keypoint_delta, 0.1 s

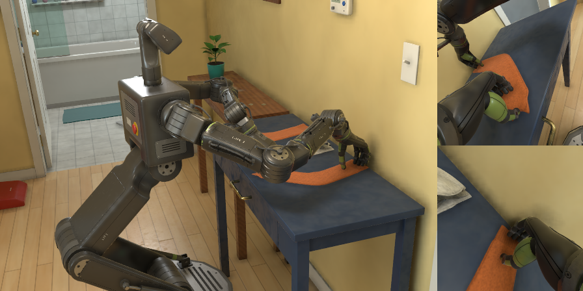R 421 739 1588, 2 100 2, 85 -2 53, 44, tips 15 17 124, 21 76 126, 4 77 125, -13 78 122, -28 80 109. L 122 740 1576, 2 100 -2, -92 2 39, 44, tips 15 -18 124, 21 -76 126, 4 -76 125, -13 -77 121, -27 -79 110. Base. Camera 896, -2 38 93, 100 5 0

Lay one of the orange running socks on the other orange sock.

R498503499509500505492500494t500505500i500494500m500495500r500495500l500495500 L501504500508499496490500504t500495500i500506500m500505500r500505500l500503500 B500500500
